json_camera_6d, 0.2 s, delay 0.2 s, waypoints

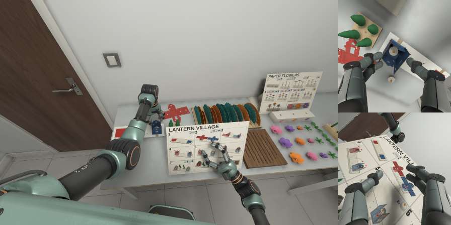R 197 182 642, -66 -70 27, 56 -69 -45, 50, tips 0 -34 146, 12 33 147, -12 33 146. L -84 53 815, 4 67 74, -81 46 -37, 52, tips 0 35 146, 12 -34 146, -12 -34 147. Base. Camera 795, 0 -64 -77
{"right": {"position": [0.197, 0.182, 0.642], "rotation": [-0.504, 0.152, -0.850, 0.558, -0.694, -0.455], "gripper": 0.050, "thumb": [0.000, -0.034, 0.146], "index": [0.012, 0.033, 0.147], "middle": [-0.012, 0.033, 0.146]}, "left": {"position": [-0.084, 0.053, 0.815], "rotation": [0.585, 0.586, -0.561, -0.810, 0.456, -0.369], "gripper": 0.052, "thumb": [0.000, 0.035, 0.146], "index": [0.012, -0.034, 0.146], "middle": [-0.012, -0.034, 0.147]}, "base": [0.000, 0.000, 0.000]}

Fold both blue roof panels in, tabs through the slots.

{"right": {"position": [0.197, 0.182, 0.641], "rotation": [-0.504, 0.145, -0.851, 0.558, -0.698, -0.449], "gripper": 0.050, "thumb": [0.000, -0.034, 0.146], "index": [0.012, 0.032, 0.147], "middle": [-0.012, 0.032, 0.146]}, "left": {"position": [-0.086, 0.046, 0.818], "rotation": [0.155, 0.752, -0.641, -0.988, 0.121, -0.097], "gripper": 0.067, "thumb": [0.000, 0.043, 0.146], "index": [0.012, -0.041, 0.146], "middle": [-0.012, -0.041, 0.147]}, "base": [0.001, 0.000, 0.001]}
